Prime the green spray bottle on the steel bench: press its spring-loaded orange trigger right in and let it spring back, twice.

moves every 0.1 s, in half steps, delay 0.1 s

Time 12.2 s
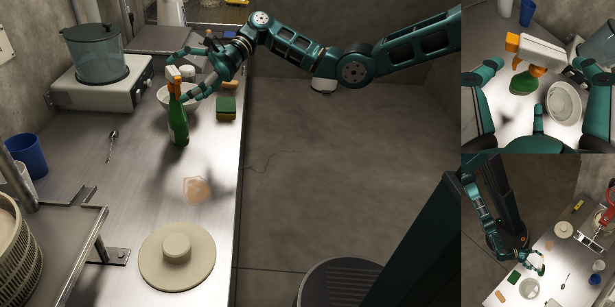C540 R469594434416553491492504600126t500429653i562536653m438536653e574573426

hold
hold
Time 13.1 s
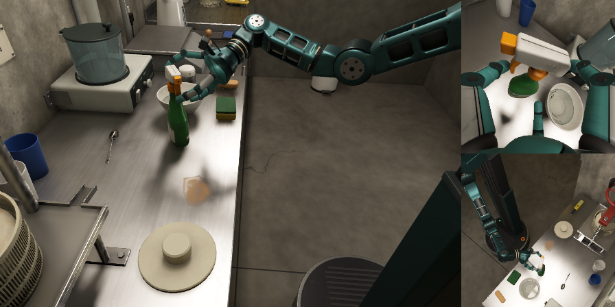C540 R468595434416553491492504600102t500440653i552530653m449530653e574572426

R500500500t500491500i501501500m510494500
Rm510494500
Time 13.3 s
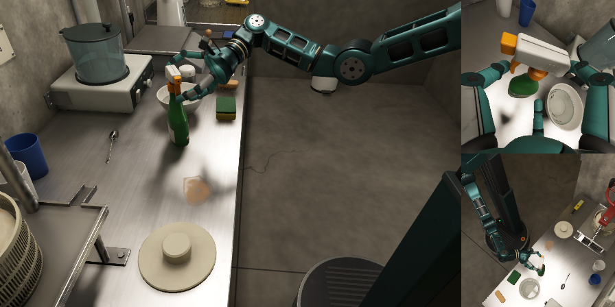C540 R468595434415553491492504600099t500439653i550529653m453527653e574572426

Rt500502500i499500500m502499500
Rt500518499i482490498m512493497
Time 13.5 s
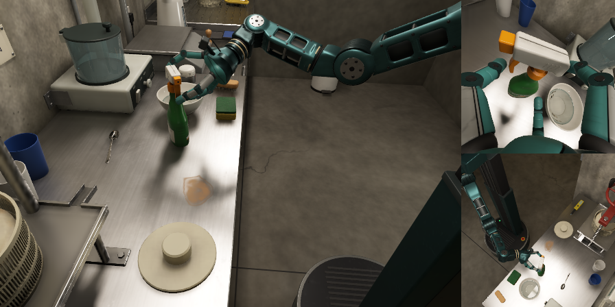C540 R468595434416553491492504600099t500433653i551530653m459524653e574572426

Rt500531497i467481493m524486491
Rt500535494i460477487m533481485
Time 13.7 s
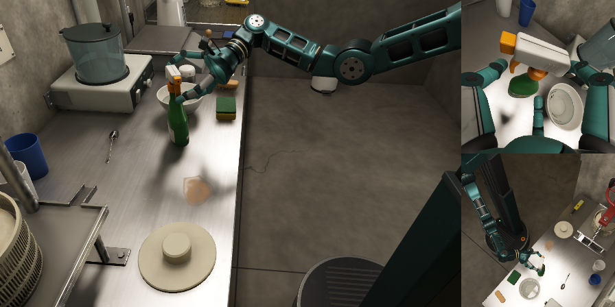C540 R468595434415553491492504600086t500440653i547527653m466520651e574572426

Rt500529495i461478487m523487490
Rt500532492i455474482m518490492
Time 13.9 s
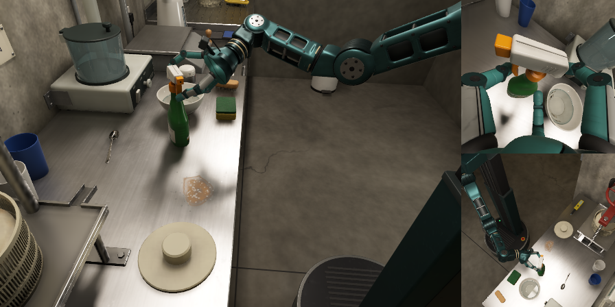C540 R468595434415553492492503600064t500450652i544525652m482510645e574572426

Ri456475482m508495498
Ri457476483m504498500
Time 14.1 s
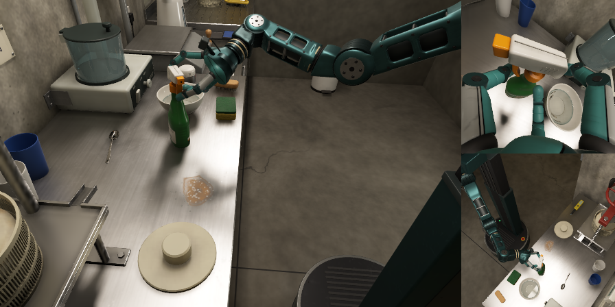C540 R468595434415552492492503600053t500450652i543525652m496503639e574572426

Ri458477484m499500502
Rt500530493i460478485m497502503
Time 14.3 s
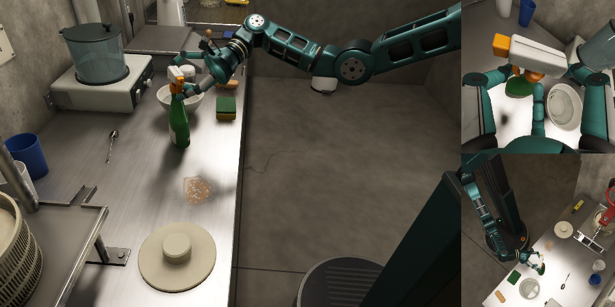C540 R468595434415553491492503600051t500450652i542525652m497501639e574572426

Rt500529493i461479486
Rt500515498i479489496m499501501
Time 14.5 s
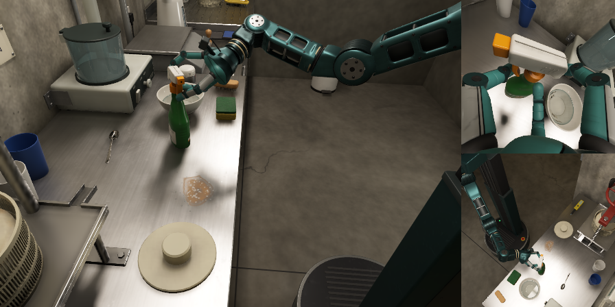C540 R468595434415553491492504600053t500450652i542525652m496502641e574572426

Rt500501500i500500501m502499498
Rt500499500i501500500m501499498
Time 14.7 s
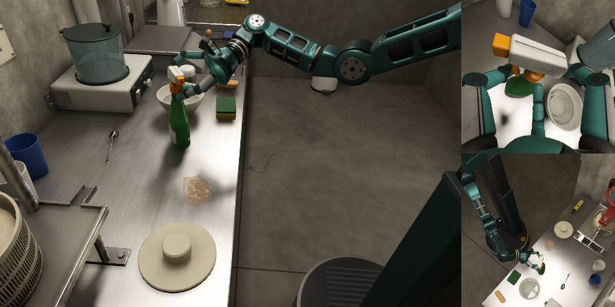C540 R468595434415553491492504600054t500450652i543525652m495503642e574572426

Rt500499500i501500500m500500499
Rt500503500i499499499m498501500
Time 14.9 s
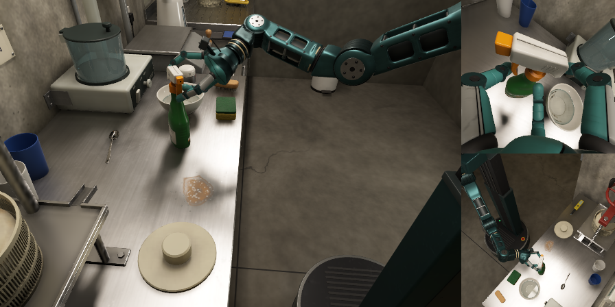C540 R468595433416553491492504600061t500443652i547527652m496502640e574572426

Rt500503500i498499500m497501501
R500498500t500499500i503502500m483510507
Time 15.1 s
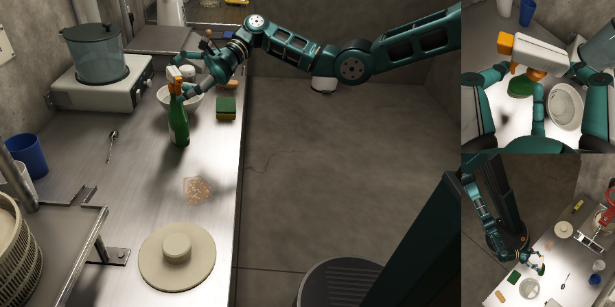C540 R468595434416553491492504600064t500441652i549528652m495503640e574572426

Rt500493500i508505500m469518511
Rt500489500i511507500m462522510
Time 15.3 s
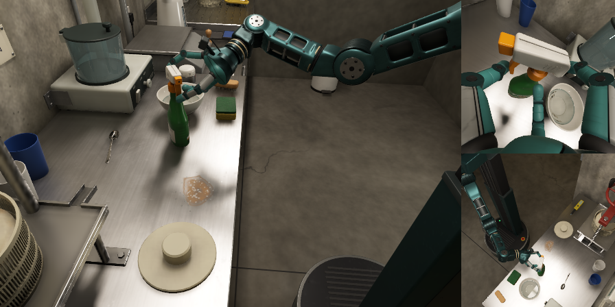C540 R468595434416553491492505600068t500440652i550529652m491505642e574572426

Rt500491500m468518505
Rt500499500i502501500m480512502
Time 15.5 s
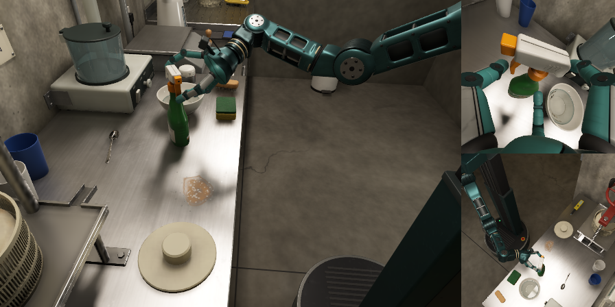C540 R468595434416553491492504600102t500432652i558533653m462522652e574572426

R500500500t500504500i497498500
Rt500505500i495497500m495503500
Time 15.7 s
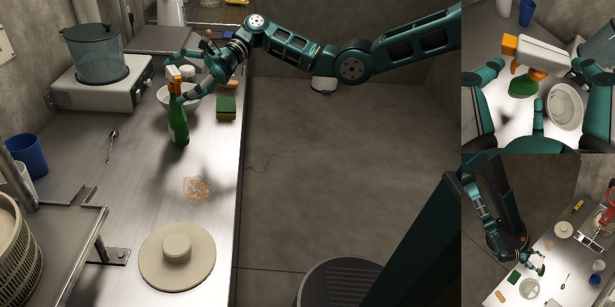C540 R468595434416553491492504600113t500431652i560534652m452528652e574572426

Rt500505500i495497500
Rt500504500
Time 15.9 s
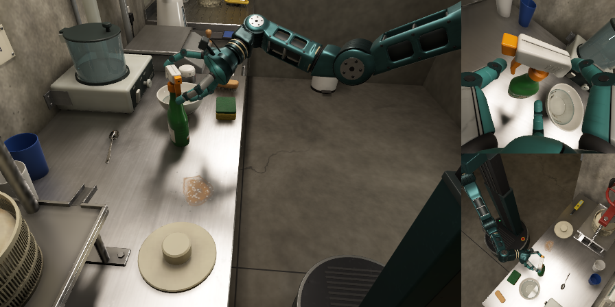C540 R468595434416553491492504600109t500436652i555532652m448530653e574572426

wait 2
Rt500504500i495497500m505497500
Rt500509500i491495500m510494500
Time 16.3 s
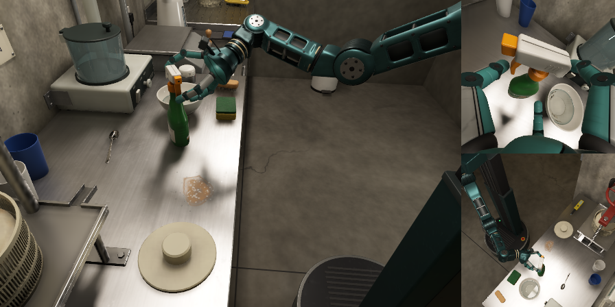C540 R468595434416553491492504600106t500438652i554531652m447531652e574572426

Rt500510500i489494500m510494500
Rt500497500i501501500m510494500
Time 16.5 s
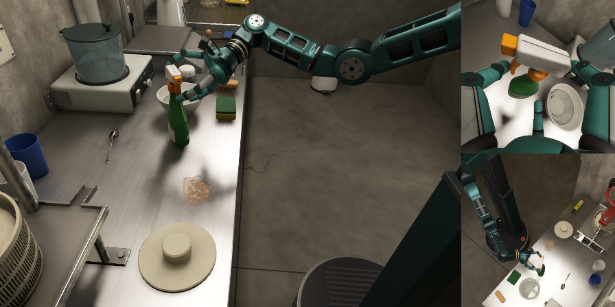C540 R468595434415553491492504600097t500442652i551529652m454527652e574572426

Rm510494500
Rt500510500i485491499m512493498
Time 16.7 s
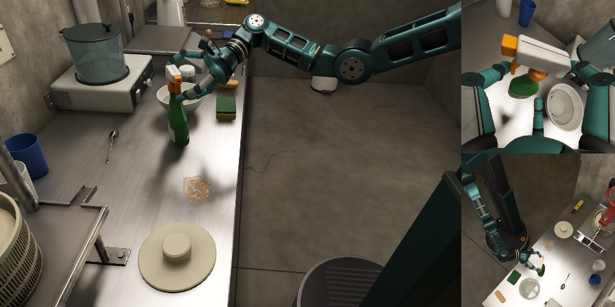C540 R468595434415553491492504600095t500441652i552530652m459524652e574572426

Rt500524498i468482495m523487493
Rt500533494i458476488m530482486
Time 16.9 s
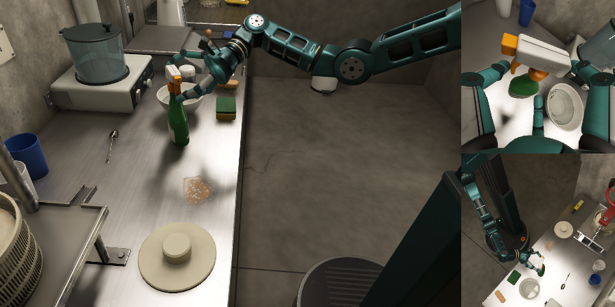C540 R468595434415553491492504600086t500442652i550529652m467519651e574572426

Rm523487489
Rt500533491i456475483m519489491
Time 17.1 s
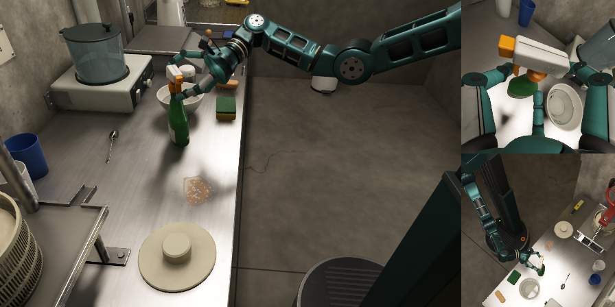C540 R468595434415553492492504600060t500451652i544526652m486508643e574572426

Rm509495498
Rm504498500
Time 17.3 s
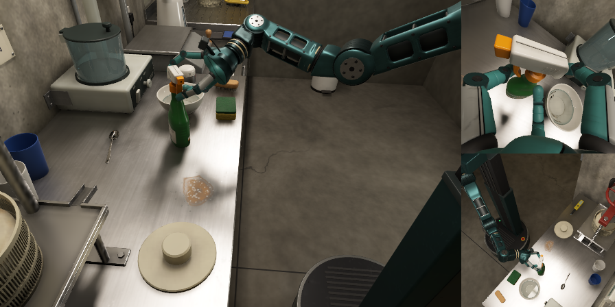C540 R468595434415553491492503600055t500452652i544526652m494504640e574572426

Rt500531492i459477485m499501503
Rt500529493i461478487m497502504
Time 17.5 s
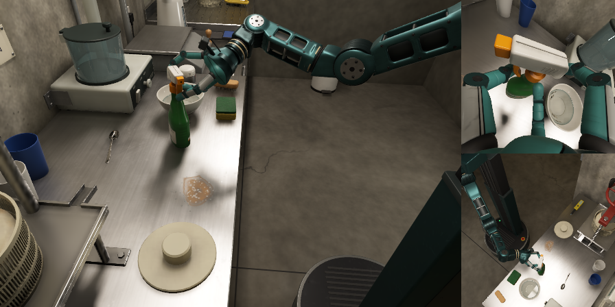C540 R468595433415553491492504600052t500452652i544525652m497502639e574572426

Rt500522496i470483493m497502503
Rt500508499i490494499m499500500
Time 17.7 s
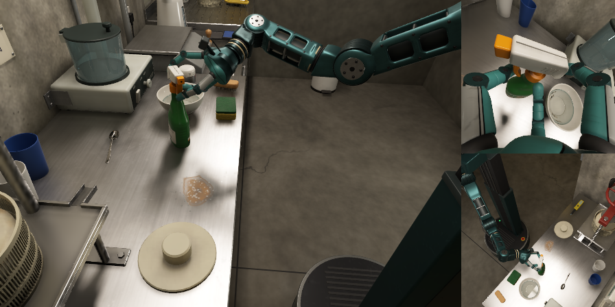C540 R468595434415553491492504600053t500451652i544525652m496502640e574572426

Rt500499500i501500500m501499498
Rm501500498
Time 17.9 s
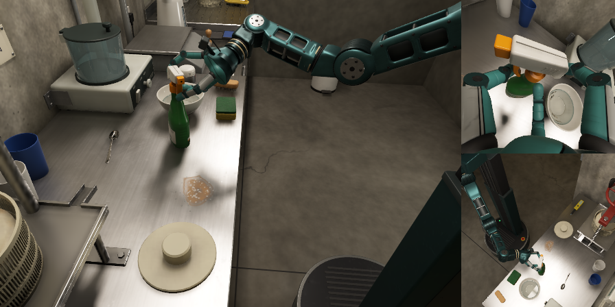C540 R468595434415553491492504600055t500450652i545526652m495503641e574572426

Rt500501500i500500499m499500499
Rt500504500i499500500m498501500
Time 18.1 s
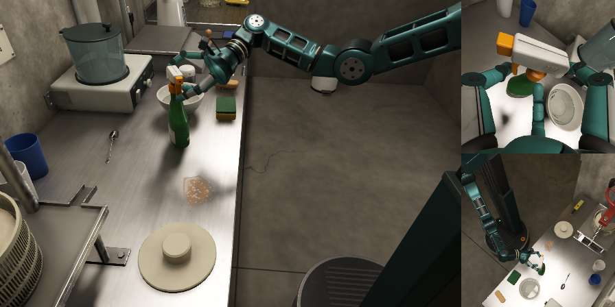C540 R468595433416553491492504600060t500444652i548528652m496502640e574572426

Rt500501500i502501500m490506505
Rt500496500i507504500m475515510
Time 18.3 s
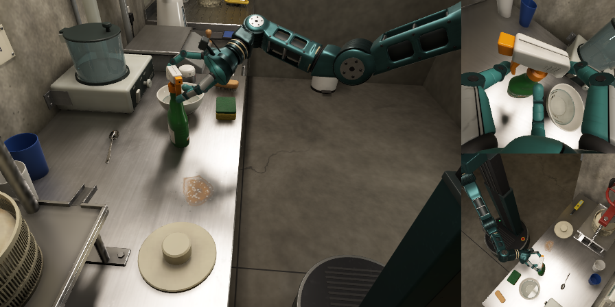C540 R468595433416553491492504600063t500443652i549528652m495503639e574572426

Rt500490500i512507500m463521511
Rt500484500i517510500m459524508
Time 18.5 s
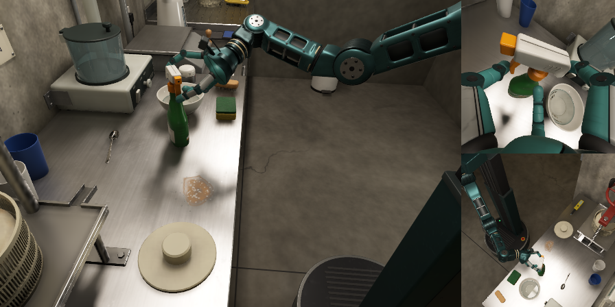C540 R468595434416553491492504600074t500440652i552530652m486508645e574572426

Rt500485500i511506500m468518503
Rt500495500i503502500m481511500
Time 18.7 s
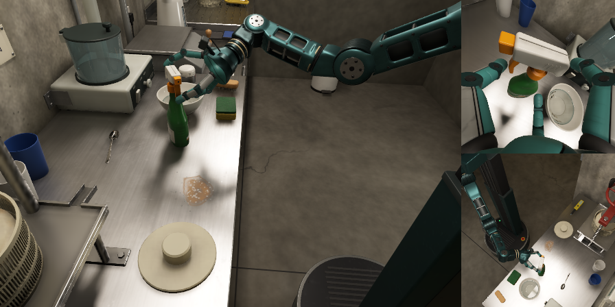C540 R468595434416553491492504600116t500428652i565537653m454527653e574572426

Rt500503500i497498500
Rt500506500i496498500m496502500
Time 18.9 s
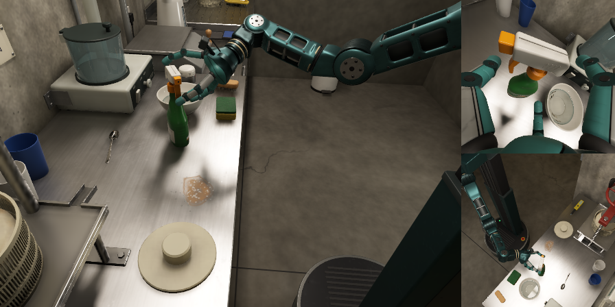C540 R468595434416553491492504600128t500424652i566538653m444532653e574572426

R503498500t500504500i496498500
R518490501t500502500i496498500
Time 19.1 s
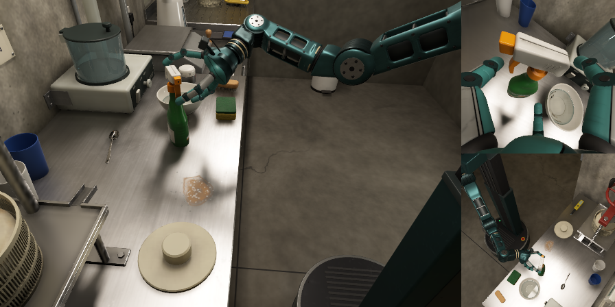C540 R468595434416553491492504600124t500430652i562536653m441534653e574572426

R535478504
R557464506
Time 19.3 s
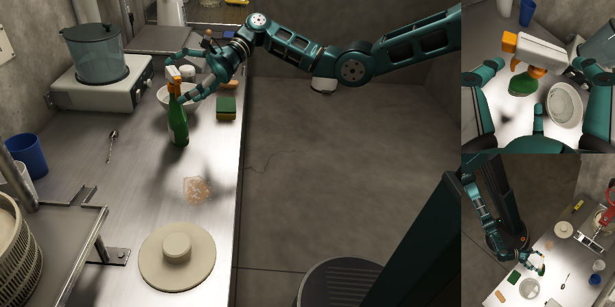C540 R470594434416553491492504600123t500430652i561535652m440535653e575573426

R574454506
R583448507
